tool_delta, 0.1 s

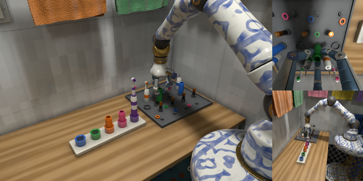R 102 492 848, 1 100 0, -100 1 -5, 21, tips 0 -19 146, 15 9 146, -16 10 146. Base. Camera 567, -1 50 87, 100 2 0

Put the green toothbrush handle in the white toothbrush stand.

R500500469500500500485t500511495i486493493m513492493 B500500500
